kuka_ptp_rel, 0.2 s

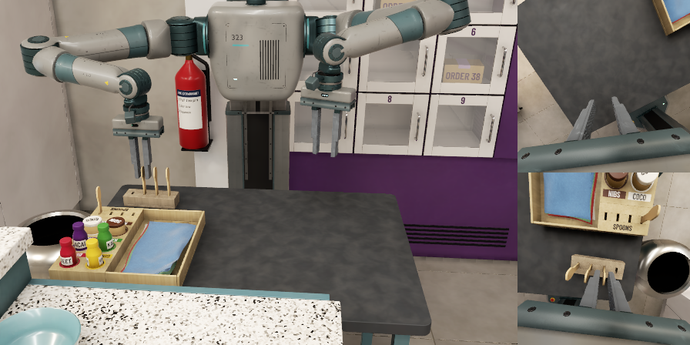R joints 87 64 -96 131 83 -84 75, 448 -314 95, 0 0 -100, -12 -99 0, 18. L joints 112 40 -110 118 -78 77 48, 529 185 199, 1 -1 -100, -43 -91 0, 38. Torso joints 713. Base. Camera 1843 41 731, -91 -2 -41, -2 100 -1

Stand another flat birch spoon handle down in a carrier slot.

R: PTP_REL {A1 -0.15, A2 0.29, A3 -0.02, A4 0.35, A5 -0.48, A6 0.38, A7 0.09}
R: GRIP(14.2)
